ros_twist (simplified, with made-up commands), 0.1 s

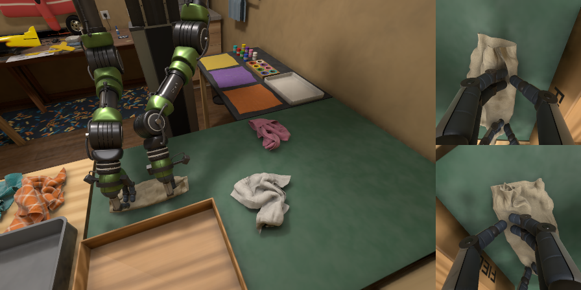R 572 -255 34, 0 0 -100, -94 34 0, 4, tips 0 -11 145, 12 9 146, -12 10 147. L 573 -116 35, 0 0 -100, 100 0 0, 3, tips 0 11 145, 12 -10 147, -12 -9 146. Base. Camera 985 -63 600, -69 21 -70, 32 95 -4

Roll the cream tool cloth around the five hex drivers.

right_twist: {linear: {x: -0.022, y: 0.002, z: -0.003}, angular: {x: 0.00, y: 0.00, z: 0.00}}
right_gripper: {position: 0.004}
right_thumb: {thumb_x: 0.000, thumb_y: 0.000, thumb_z: 0.000}
right_index: {index_x: 0.000, index_y: 0.000, index_z: 0.000}
right_middle: {middle_x: 0.000, middle_y: 0.000, middle_z: 0.000}
left_twist: {linear: {x: -0.022, y: 0.000, z: 0.002}, angular: {x: 0.00, y: 0.00, z: 0.00}}
left_gripper: {position: 0.004}
left_thumb: {thumb_x: 0.000, thumb_y: 0.000, thumb_z: 0.000}
left_index: {index_x: 0.000, index_y: 0.000, index_z: 0.000}
left_middle: {middle_x: 0.000, middle_y: 0.000, middle_z: 0.000}
cmd_vel: {linear: {x: 0.000, y: 0.000}, angular: {z: 0.00}}
